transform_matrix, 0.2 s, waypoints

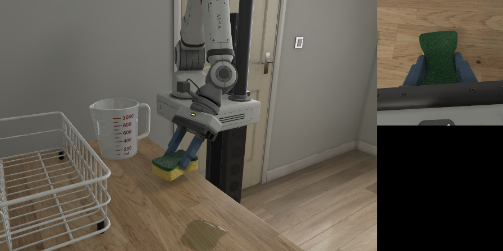R 390 450 56, 63 11 -77, 17 -99 0, 46. Camera 707 981 352, -52 -79 -33, -84 54 2
matrix: 0.759 0.169 0.629 0.390 0.130 -0.986 0.108 0.450 0.639 0.000 -0.770 0.056; gripper: 0.046

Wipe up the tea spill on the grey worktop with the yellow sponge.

matrix: 0.751 0.220 0.623 0.416 0.170 -0.975 0.141 0.486 0.638 0.000 -0.770 0.063; gripper: 0.045
